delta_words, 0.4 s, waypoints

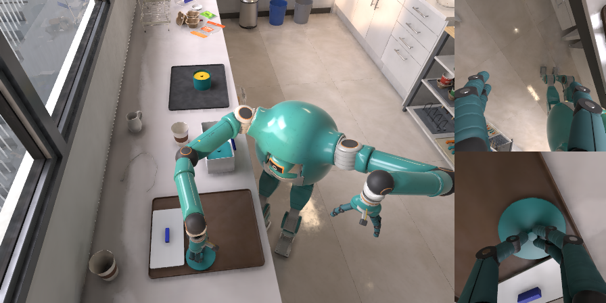R -106 1169 502, 1 100 0, -42 0 -91, 6, tips 0 -12 143, 12 12 145, -12 12 145. L 441 960 523, 0 100 0, -89 0 46, 126, tips 0 75 145, 12 -74 147, -12 -74 147. Base. Camera 2025, 0 75 66, 100 0 0

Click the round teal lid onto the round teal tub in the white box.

R left 1 up 3 away 1 tipaway 0 open 7t500496500i500503500m500503500 L right 0 B500500500
